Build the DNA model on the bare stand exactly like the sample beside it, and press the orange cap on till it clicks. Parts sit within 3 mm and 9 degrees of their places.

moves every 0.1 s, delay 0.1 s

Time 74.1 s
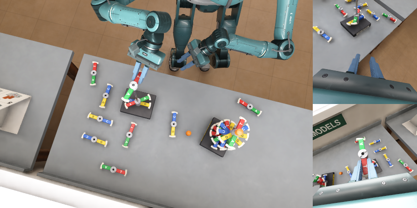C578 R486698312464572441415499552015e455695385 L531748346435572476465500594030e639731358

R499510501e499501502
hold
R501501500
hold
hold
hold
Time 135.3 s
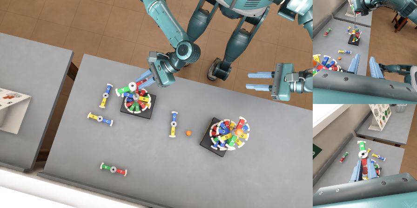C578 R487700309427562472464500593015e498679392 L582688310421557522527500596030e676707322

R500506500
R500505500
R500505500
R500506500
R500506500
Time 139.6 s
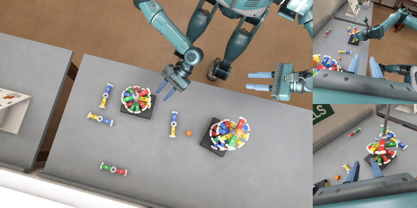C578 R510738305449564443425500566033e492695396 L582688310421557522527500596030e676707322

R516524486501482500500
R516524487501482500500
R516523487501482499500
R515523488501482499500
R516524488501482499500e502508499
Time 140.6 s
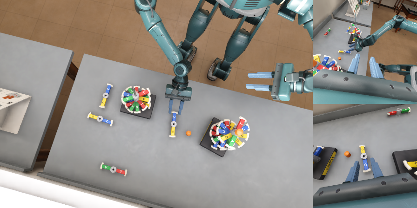C578 R525762293490567426401500513033e493705395 L582688310421557522527500596030e676707322

R500502500
hold
hold
R499511495500500500497
R499522490
R500524489
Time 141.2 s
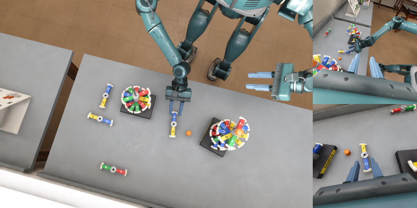C578 R525766292492567426401500511030e494707395 L582688310421557522527500596030e676707322

R500519491500500499500
R499514494
R499509496
R500504497
hold
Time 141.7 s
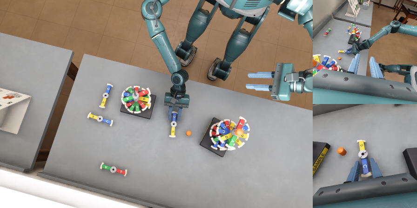C578 R525775288492567426401500511030e499713392 L582688310421557522527500596030e676707322

hold
hold
R500500501500500500470
hold
R500500500
hold
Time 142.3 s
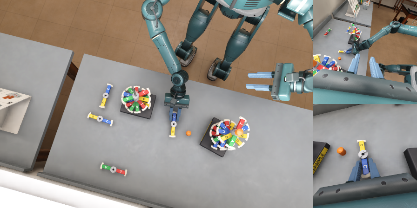C578 R525776288492567426401500511018e500713392 L582688310421557522527500596030e676707322

hold
hold
R500491500
R500475500500501500500e495481498
R499459501500503500500e491474501
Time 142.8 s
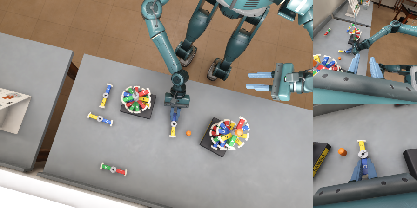C578 R525773288492567426401501511015e499713392 L582688310421557522527500596030e676707322

R497451505501505500500e490473502
R495449509501507500500e489473505
R494449512500508500500e490473505
R493448513500508501500e490472507
R493449514500508500500e492472507
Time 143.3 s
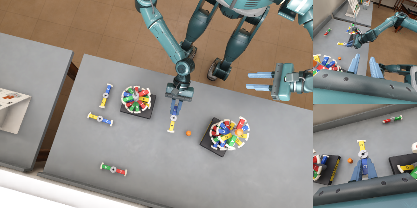C578 R523747292484567428402500522015e494698394 L582688310421557522527500596030e676707322

R490450514500508500500e492472509
R485451515500508500500e492475510
R480453515500508500500e491475513
R475456515500507500500
R470459514500507500500
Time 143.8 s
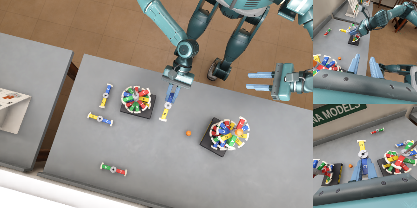C578 R514718301473567431407500537015e488682401 L582688310421557522527500596030e676707322

R465462514500508500500
R461464515500508501500
R458468515500508501500
R459472514500508500500
R462478513500507500500
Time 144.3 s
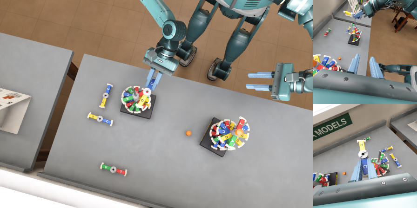C578 R495701308463567435413500549015e484676409 L582688310421557522527500596030e676707322

R472490509500505500500
R485506505
R494512502
R498508500
Re501496500
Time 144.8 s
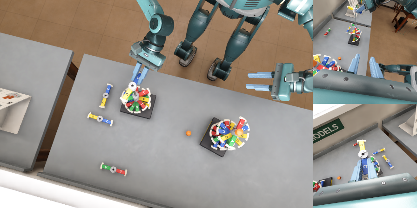C578 R485700312460567438416500554015e480676415 L582688310421557522527500596030e676707322

hold
hold
hold
R501501500500501500500
R501503501
R501505501
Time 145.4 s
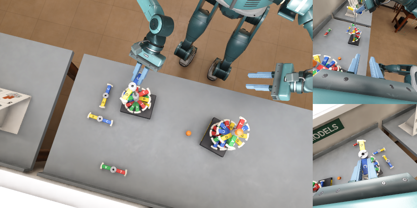C578 R485700312459567438416500555015e481675415 L582688310421557522527500596030e676707322

R500506501499500501500
R500506500
R500506500500500500500
R500505500
R500505500
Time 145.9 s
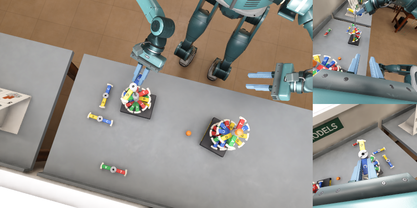C578 R485703312459567438416500555015e480676415 L582688310421557522527500596030e676707322

R500505500
hold
hold
R500500500
hold
R500505500
